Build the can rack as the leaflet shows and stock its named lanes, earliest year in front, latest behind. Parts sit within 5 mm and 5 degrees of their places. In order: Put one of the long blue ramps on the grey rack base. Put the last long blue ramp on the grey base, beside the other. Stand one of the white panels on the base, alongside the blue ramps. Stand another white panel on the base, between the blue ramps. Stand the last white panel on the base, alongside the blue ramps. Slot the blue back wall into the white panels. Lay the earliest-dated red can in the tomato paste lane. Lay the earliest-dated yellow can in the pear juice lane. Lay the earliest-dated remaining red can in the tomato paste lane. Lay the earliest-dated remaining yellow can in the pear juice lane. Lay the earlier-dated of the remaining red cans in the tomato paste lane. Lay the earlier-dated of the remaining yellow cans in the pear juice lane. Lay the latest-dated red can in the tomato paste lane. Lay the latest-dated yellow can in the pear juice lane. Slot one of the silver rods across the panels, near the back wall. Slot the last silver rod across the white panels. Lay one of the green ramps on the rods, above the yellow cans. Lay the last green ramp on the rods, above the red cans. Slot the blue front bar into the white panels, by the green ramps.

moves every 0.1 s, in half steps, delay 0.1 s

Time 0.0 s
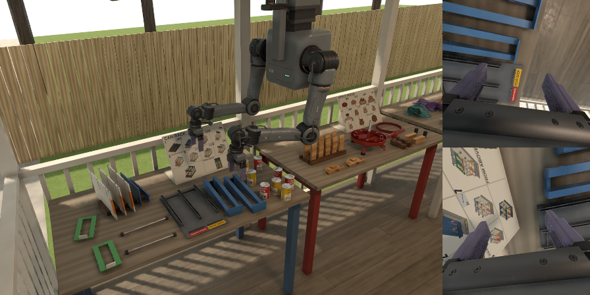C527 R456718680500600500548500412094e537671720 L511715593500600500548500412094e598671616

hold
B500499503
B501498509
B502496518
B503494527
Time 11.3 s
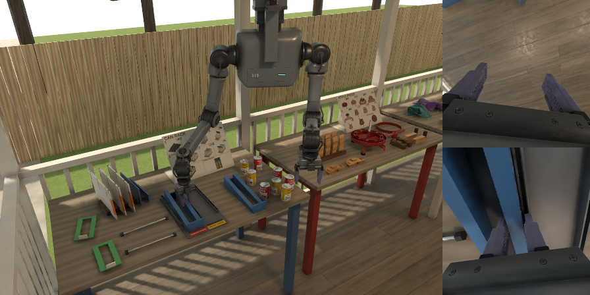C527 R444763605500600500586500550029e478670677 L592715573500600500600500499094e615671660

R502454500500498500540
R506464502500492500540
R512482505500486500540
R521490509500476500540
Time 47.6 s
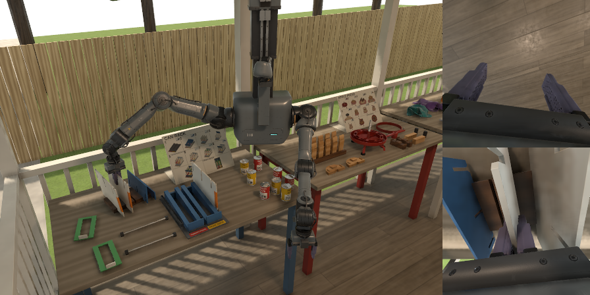C527 R351741625500600500423500436010e414641665 L579782525500600500600500498094e598721613

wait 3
R502500502
hold
R502500502502500500500
hold
hold
R502488502
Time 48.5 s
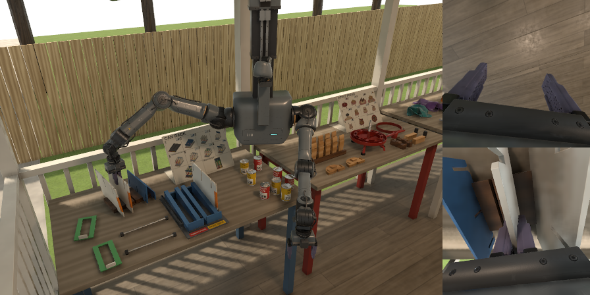C527 R351741625499600500423499436010e414640666 L579782525500600500600500498094e598721613

R502470502
R518446499
R542426495500502498500
R562410492
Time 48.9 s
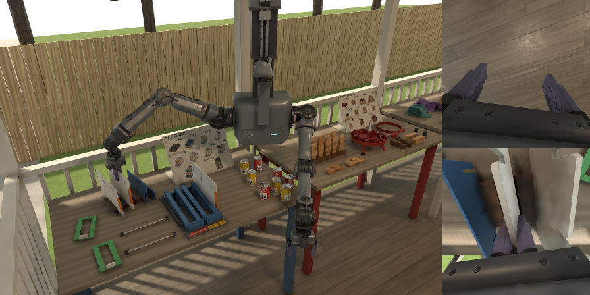C527 R354733625499600500423500437010e416636667 L579782525500600500600500498094e598721613

R573402489500504500500
R583404488498504500500e543432545
R593412486498504500500e538444554
R605434485498506500500e524466558
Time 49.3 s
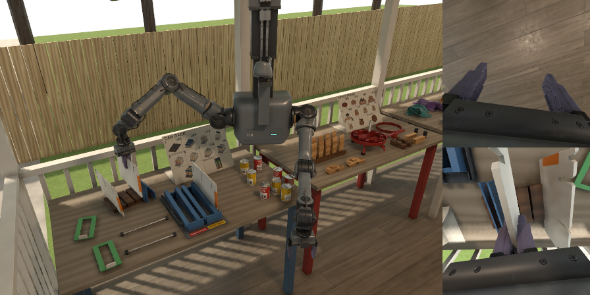C527 R371713622499600499421499439010e424620675 L579782525500600500600500498094e598721613

R617458484498506500500e504492564
R623484484498506498500e496504556
R625504481498506498500
R627516481498506500500
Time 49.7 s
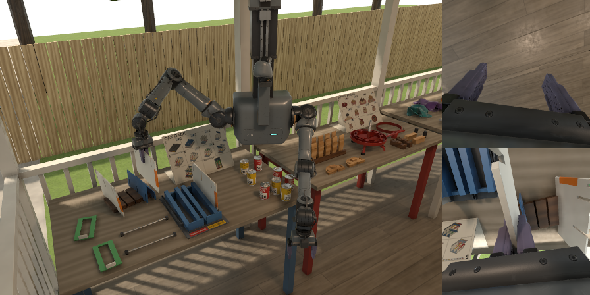C527 R397706619499600498418498443010e427617688 L579782525500600500600500498094e598721613

R627518481496504500500
R627520481496504498500
R625520481496506498500
R621530484498506500500
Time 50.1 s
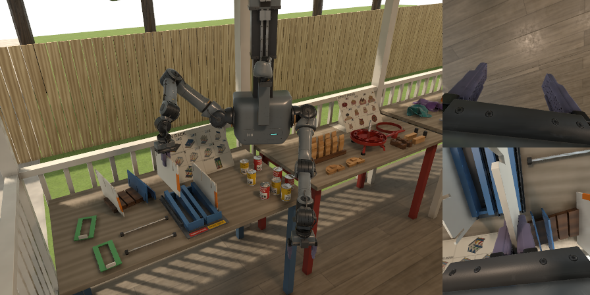C527 R425711615498600496416496447010e426618691 L579782525500600500600500498094e598721613

R615542484498506500500
R585562488
R546582493498502498500
R516578497
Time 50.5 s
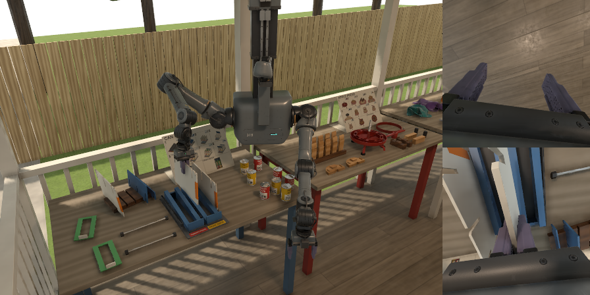C527 R446722612497600495414495450010e423621681 L580782525500600500600500498094e598721613

R504556498
R500530498
R500510500
hold
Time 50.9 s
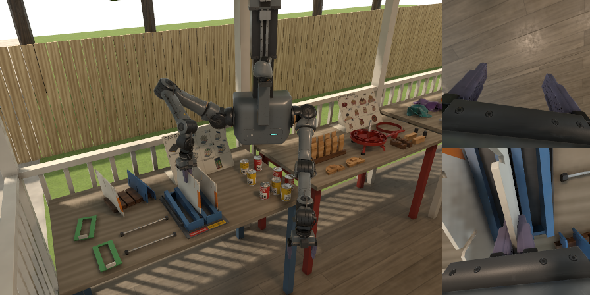C527 R447733612498600494413495450010e420627674 L579782525500600500600500498094e598721613

hold
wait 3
R498498498
hold
hold
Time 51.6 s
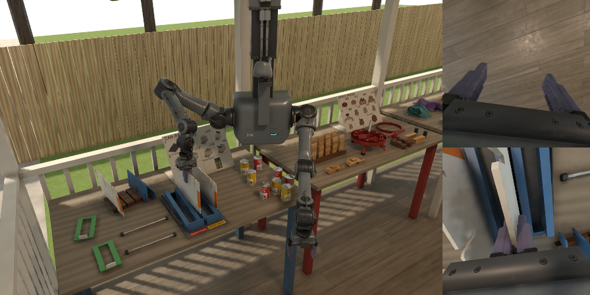C527 R447733612498600494413495450010e420627674 L579782525500600500600500498094e598721613

hold
R500500500
R498504498
R498506498
R500506500
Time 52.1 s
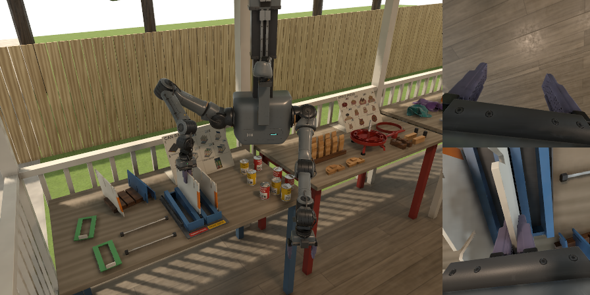C527 R447734612498600494413495450010e419627674 L579782525500600500600500498094e598721613

R502504502
R504502504
R502502502
R498502498502500496500
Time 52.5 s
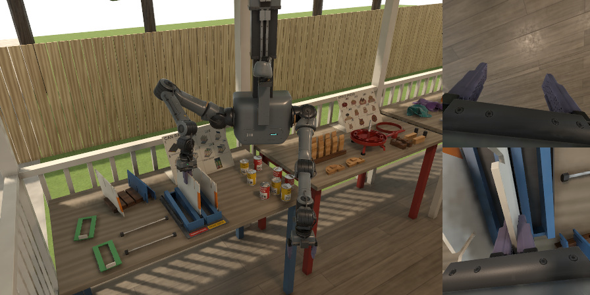C527 R447735612497600494414495450010e419628673 L579782525500600500600500498094e598721613

R494502496504500494500
R492502497503500492500
R492502499
R494502502
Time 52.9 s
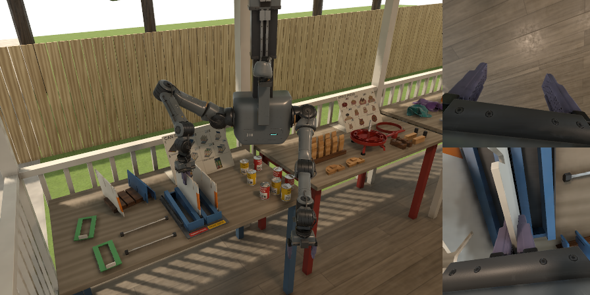C527 R446736612502600496414500450010e418629674 L579782525500600500600500498094e598721613

R496502504502500502500
R500504500504500502500
R502506496506500504500
R502506496506500504500
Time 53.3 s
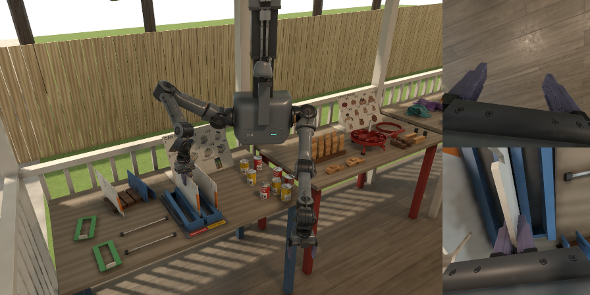C527 R446737612501600497414500450010e418629673 L579782525500600500600500498094e598721613

R502506498
R500508500502500502500
R500510500
R500510500
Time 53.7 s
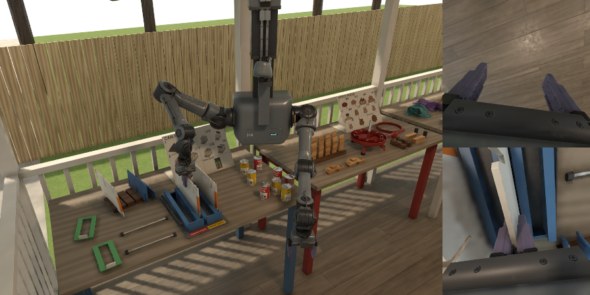C527 R446739611500600500414500450010e419629669 L579782525500600500600500498094e598721613

R500506500
R500506498500500500518
hold
R500502500
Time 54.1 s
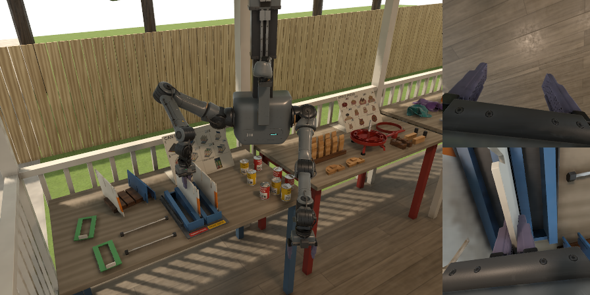C527 R446741611500600500414500450010e419630667 L579782525500600500600500498094e598721613

hold
hold
hold
hold
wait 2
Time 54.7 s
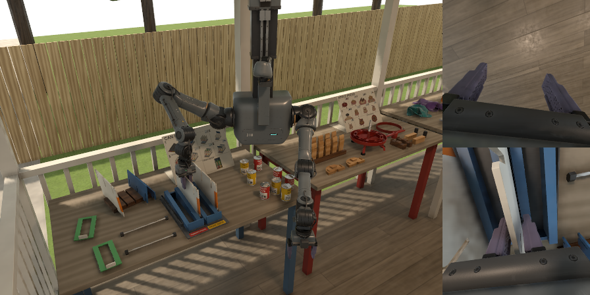C527 R446741611500600500414500450028e419630667 L579782525500600500600500498094e598721613

hold
hold
hold
hold
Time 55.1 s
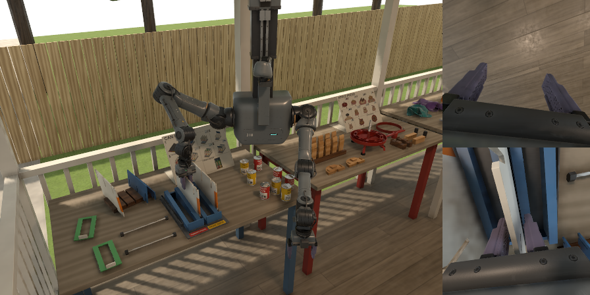C527 R446741611500600500414500450028e419630667 L579782525500600500600500498094e598721613

R500484500
R500466500
R500444500
R500428500502500500530
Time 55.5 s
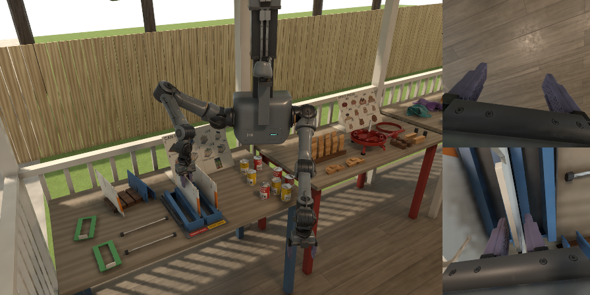C527 R446737611500600500414500450028e420628669 L579782525500600500600500498094e598721613

R496432500
R488448501
R464470502500498500500
R436484502500496500500
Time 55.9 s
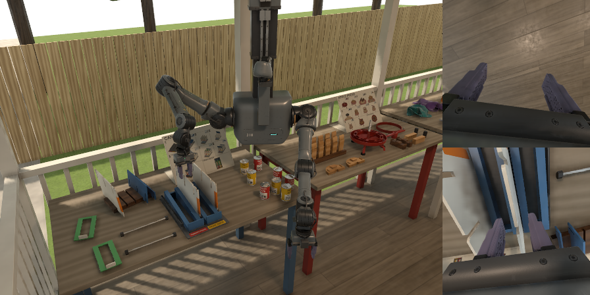C527 R445723611500600500414500450048e422623676 L579782525500600500600500498094e598721613

R408494504500496500500e498500526
R388498506500496500500
R382498506500494500500
R380500506500494502500
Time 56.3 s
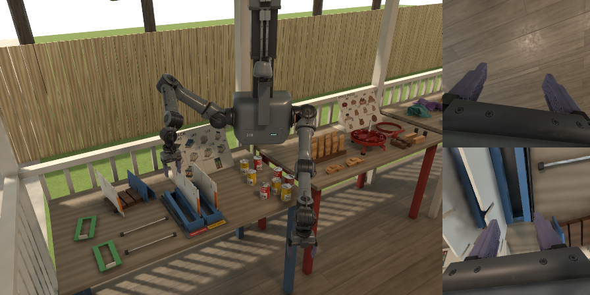C527 R426721612500600500415500447058e422623682 L579782525500600500600500498094e598721613

R380500506500494502500
R380500506500494502500
R378500506500496502500
R380502506500496502500
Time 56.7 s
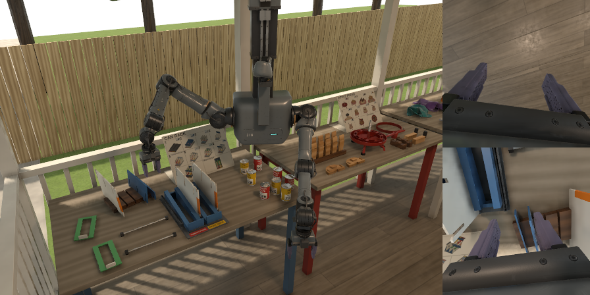C527 R399721613500600500418500443058e421624681 L579782525500600500600500498094e598721613

R380502506500494500500
R380502506500494500500
R380502506498494502500
R382502506
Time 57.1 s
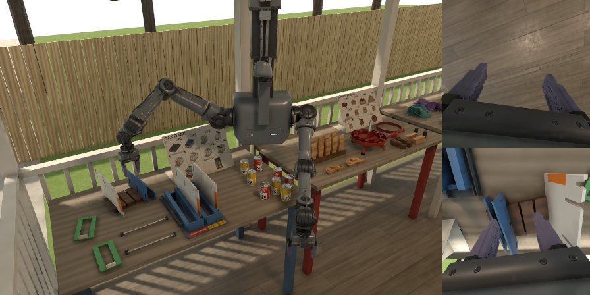C527 R373721615501600500420501440058e420627671 L579782525500600500600500498094e598721613

R388502506500496502500
R400502503500494502500
R426502501
R452502503500498500500
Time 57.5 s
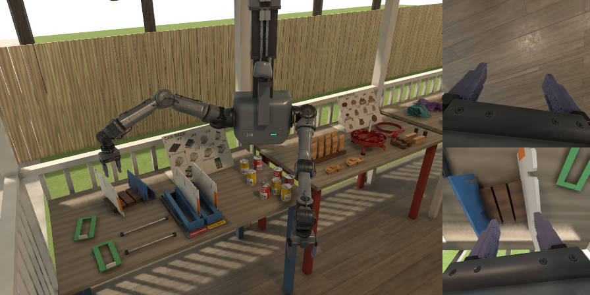C527 R348721616500600500423500437058e418638657 L579782525500600500600500498094e598721613

R476502502
hold
R500502498
hold
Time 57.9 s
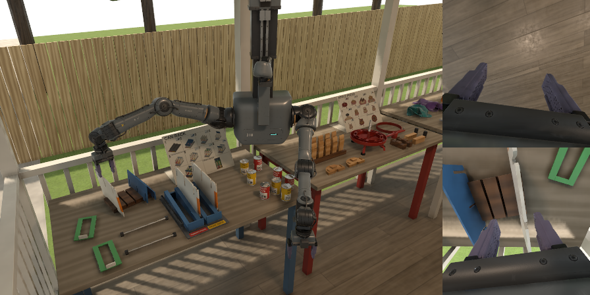C527 R341721617500600500423500436058e417644653 L579782525500600500600500498094e598721613

hold
hold
R500518500
R500534498500502502500
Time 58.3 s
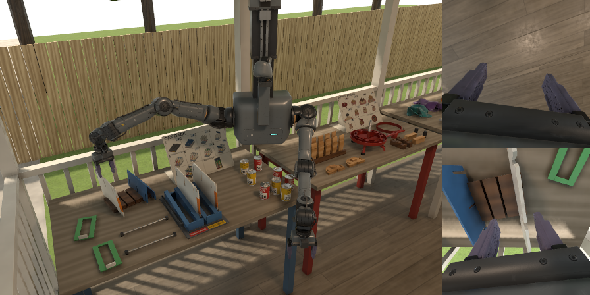C527 R341722617500600500423500436058e417644653 L579782525500600500600500498094e598721613

R500546500
R500548500
R500548500
R500546500
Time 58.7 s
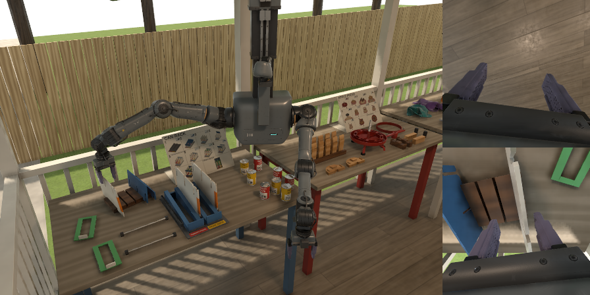C527 R341732617499600500423500437058e415647654 L579782525500600500600500498094e598721613

R500540500
R500532500
R500518500
hold
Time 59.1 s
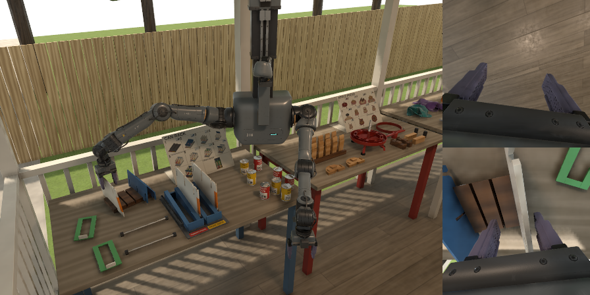C527 R342740617499600500423500437058e414651654 L579782525500600500600500498094e598721613

hold
R500500500500500500460
R500500500500500500460
R500502500500500500460
R500502500500500500460
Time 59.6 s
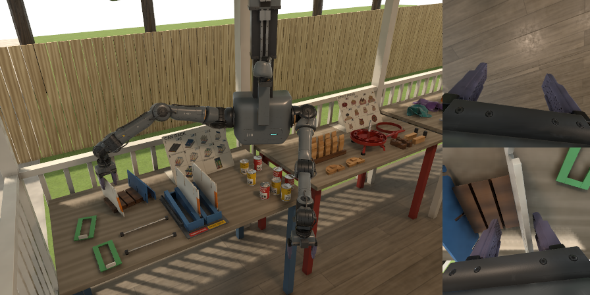C527 R341740617499600500423499437047e414651654 L579782525500600500600500498094e598721613

R500500500500500500460
hold
hold
hold
